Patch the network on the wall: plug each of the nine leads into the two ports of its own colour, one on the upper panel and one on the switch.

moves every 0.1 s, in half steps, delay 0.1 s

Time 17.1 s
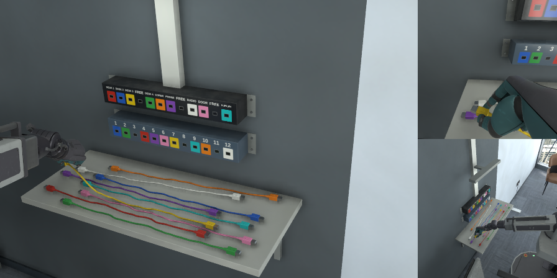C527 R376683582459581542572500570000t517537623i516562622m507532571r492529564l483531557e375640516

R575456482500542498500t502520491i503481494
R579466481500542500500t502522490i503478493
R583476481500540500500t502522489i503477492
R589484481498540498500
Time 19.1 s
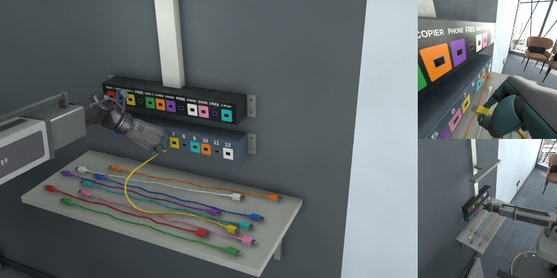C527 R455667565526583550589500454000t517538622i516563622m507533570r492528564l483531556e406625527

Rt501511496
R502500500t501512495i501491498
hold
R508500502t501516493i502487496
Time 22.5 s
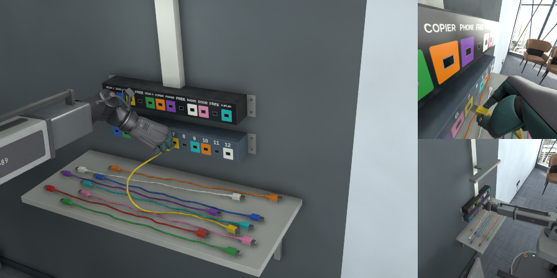C527 R457668567525585546589499454000t518537623i517561622m507532569r492528563l483531556e409625531

R506500508
R508500510
R508500510
R506500506
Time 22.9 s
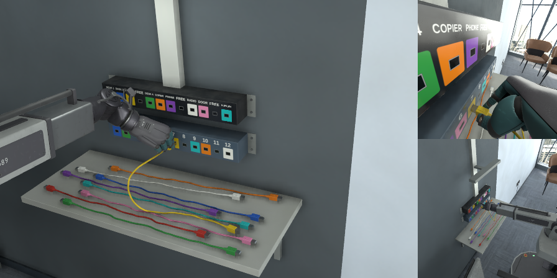C527 R458668568525586546589499454000t518537623i517561622m507532569r492528563l483531556e409625533

Rt502522490i502480494m500500501r500501500l501500502
Rt502521491i502483495
R502502502t503525488i504479493
Rt502519492i502485496m500500499
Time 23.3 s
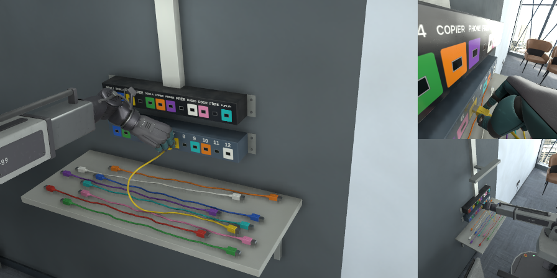C527 R459668569525585546589499454000t517537623i516561622m507532570r492529564l483531556e410625533

Rt502520491i502484495m500500499
R504500506500506504500t503523490i502479493
R506500510500516506500t502519492i502484495r500500498l501500500
R506500514502520506500t503521491i502481494
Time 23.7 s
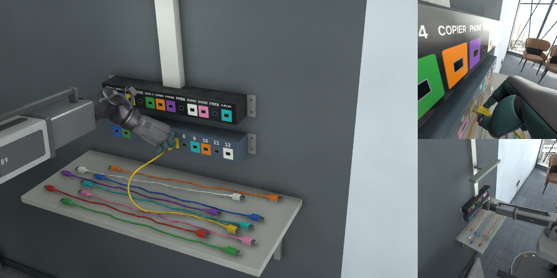C527 R459668569525586545588500452000t517538622i518562622m507532569r492529564l483531557e410625534

R505502516502518506500t504524489i501476492
R505502516502516504500t506527486i505473490l500500501
R507502518502516504500t507530484i506469488r499500499
R509504520502514504500t509533481i507466485
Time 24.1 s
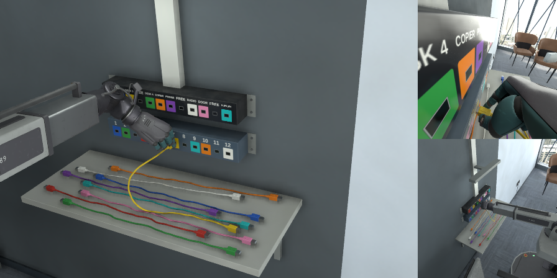C527 R459667571527586543581504441000t515539622i516562622m507532569r493529564l483531556e411624541

R511506522502512502500t510534479i508463483
Rt507534480i507463483
R507506516500502502500
Rt508532481
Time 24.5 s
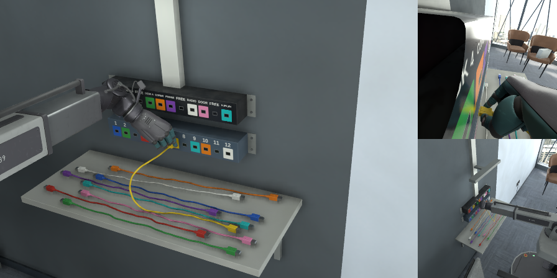C527 R460667573529586541576505435000t512541621i516563622m507532569r492529564l483531556e412624546

hold
hold
R502506500500486496500
R500504492498472494500t508524487i505470489
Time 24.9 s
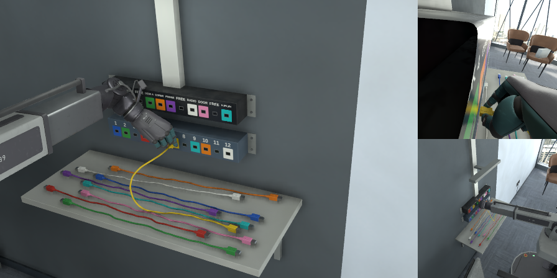C527 R460667573529587541576505435000t511541620i516564622m507532569r492529564l483531556e413623546

R500504490496470494500t502509497i501490498r500500499
R502502492498476496500t497501499i499501500r500500499l500500499
R502502492498484496500t496500499r499500500l500500499
R502500492500492498500i500501500r499500500l500500501
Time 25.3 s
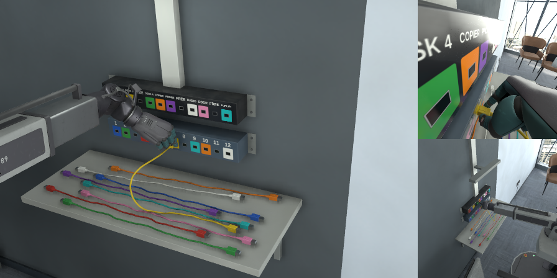C527 R460668572524586544587501450000t514538622i516565623m507532569r492529564l482531556e411624539

R496484486t498501499i500501500r500500501l500500501
R489468478500498500500t498500499i499504500r501500500
R475458469500488500500t499499499i500505500
R461462465500476502500t500498500i500502500m500500503r500500502l501500502
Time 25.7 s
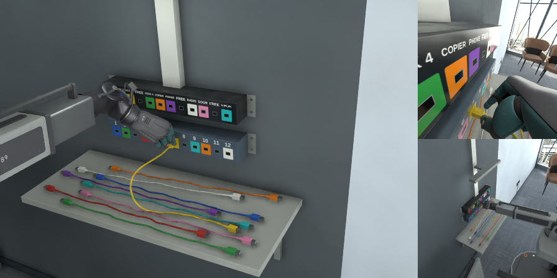C527 R458663568524586545588500453000t511538621i515567623m507532569r492529564l482531556e410622534

R455480473502468502500t502491501i500503500m500501508r499501507l500500508
R456500485502464502500t504491501m500500509r499501505l500500506
R458514493502462502500i499501500m500502510l500501509
R458520495502462502500i500499500r500502507
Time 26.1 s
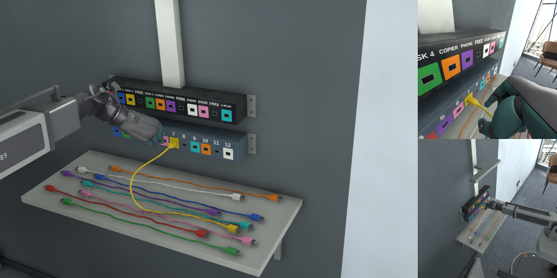C527 R448660563512586550597501475007t513530621i515570623m507533577r492530570l482530562e404618521

R460522499504462504500i500497500m500503505l500502505
R462524501502460504500m499502504r500500505l500502504
R462526501502460504500r500500502
R464528503502462504500m500501503r500500501l500500503
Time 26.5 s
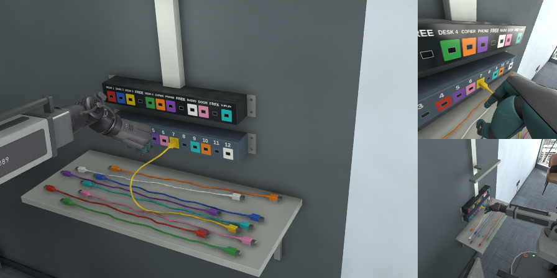C527 R438665563496585552600503503009t514528621i515568623m506536584r492531577l482532568e402621512

R464530505502462504500l500500501
R462530505502460504500l501500501
R462530503502460504500m500500501
R462532501502462504500
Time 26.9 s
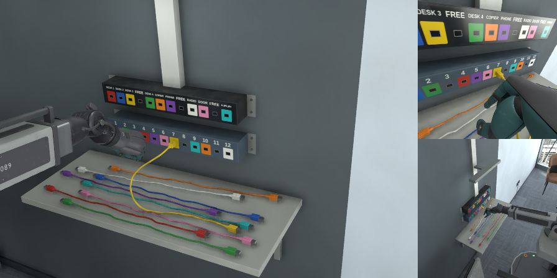C527 R430671564480584550595505530009t514528621i515568623m507536586r492531578l482532570e403626506

R460534499502462504500l500500501
R456534497502462504500
R452536492504460502500
R450538488504460502500
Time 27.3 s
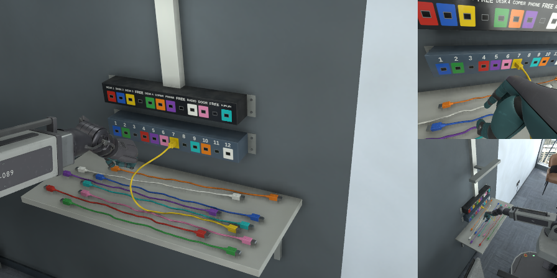C527 R420678563466583544583505555009t514528621i515568623m507536587r492531578l482532570e404631503

R447542482504460502500
R445544478504462502500
R445546476506462502500
R449548474506464502500
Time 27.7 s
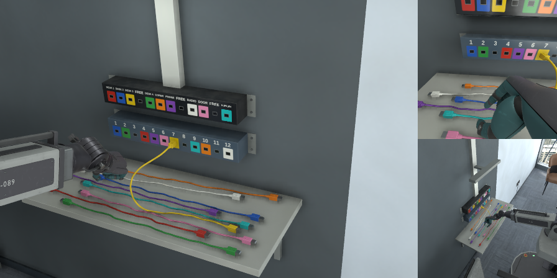C527 R408687559455582535565503576009t514528621i515568623m507536587r492531578l482532570e403639498

R459544479506468500500
R472534485504476500500
R488518494
R496506498
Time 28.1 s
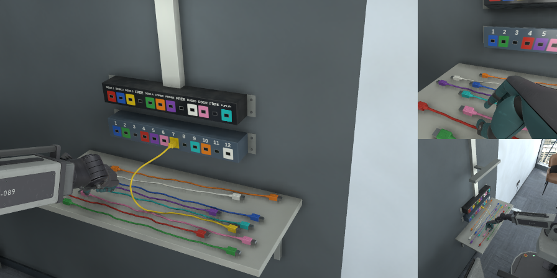C527 R400695555449581529549500587009t514528621i515568623m507536587r492531578l482532570e403647495

hold
R502500500
R500502504i500498500
R489506518500498500500t500501500i500497500
R477510533t501508498i501490498m500499498r500500498l501500499
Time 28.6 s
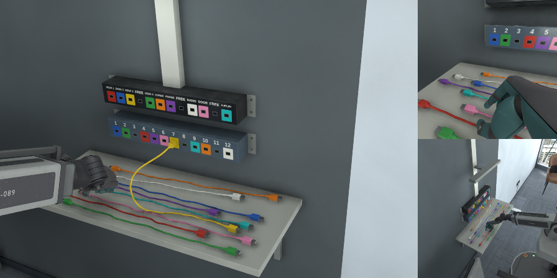C527 R400695556449581529549500587008t514528621i515567623m507536587r492531578l482532570e403648495

R473514539t500502501i500499500m499500500r499500500l501500500
R475518533500498500500t501504499i501495499m500500499r500500499
R483520521t501508498i501490498m500499497r500499496l501500497
R492520512t500498501i499504501m500500501r500500501l500500501
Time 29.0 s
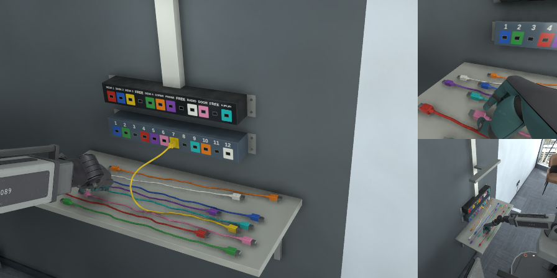C527 R394698563448581528547500588001t515532621i516561622m506536586r492531578l482532570e399650502

R498520504t500501500i500501500m500500501r500500501l500500501
R500518502t499494502i498509502m500501502
R500516500i499507501
R498514500t500500501i499506501
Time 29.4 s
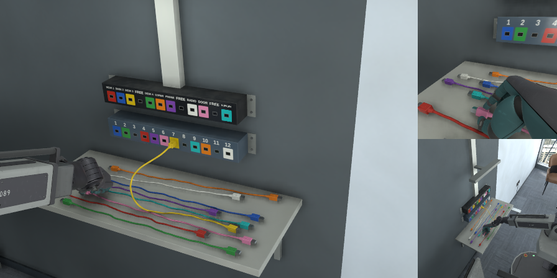C527 R393701564448581528547499588003t515532621i516564623m506536586r492531578l482532570e399653503

Rt500505500i500503500
Ri500501500
Rt499505500
Rt499504500i500502500
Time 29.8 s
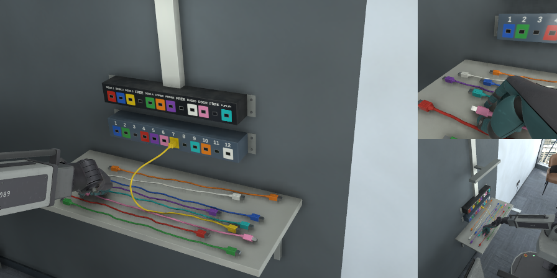C527 R393702564448581528547500588002t516535622i515568623m506536587r492531578l482532570e399654503

Rt499504500
Rt499504500
Rt498504500i500502500
Rt498504499i500502500
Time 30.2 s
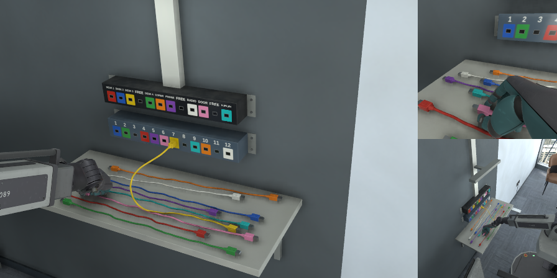C527 R393702564448581528547500588000t517538622i515569623m506536587r492531578l482532570e399654503

Rt498505499i500502500
Ri500502500
Rt498504500i500502500
Rt498500499
Rt498503498i500497500m500499498r500500498l501500499
